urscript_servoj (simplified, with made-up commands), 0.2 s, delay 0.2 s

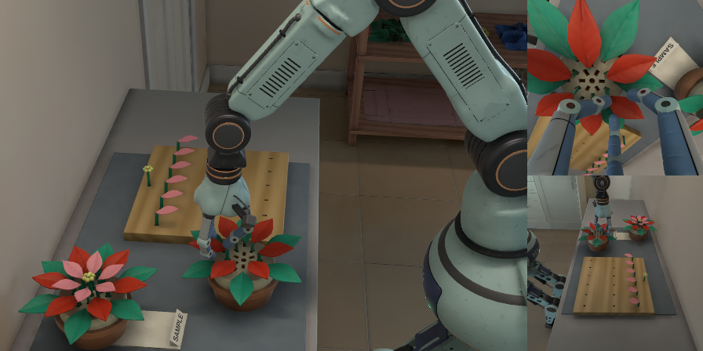R joints -8 21 110 -3 36 4, 450 62 128, 7 0 -100, 99 9 7, 31, tips 0 -15 145, 26 14 148, -24 13 148. Torso joints 254. Base. Camera 318 1021 976, 5 -81 -59, -100 -7 2
servoj([-0.1356, 0.3737, 1.9285, -0.0460, 0.6206, 0.0766])
rq_move(199)
set_thumb([0.000, -0.015, 0.145])
set_index([0.026, 0.014, 0.148])
set_middle([-0.024, 0.013, 0.148])
set_torso([0.254])
set_base([0.000, 0.000, 0.0000])

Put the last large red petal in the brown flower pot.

servoj([-0.1358, 0.3743, 1.9655, -0.0573, 0.5495, 0.0928])
rq_move(198)
set_thumb([0.000, -0.018, 0.147])
set_index([0.025, 0.012, 0.148])
set_middle([-0.023, 0.011, 0.148])
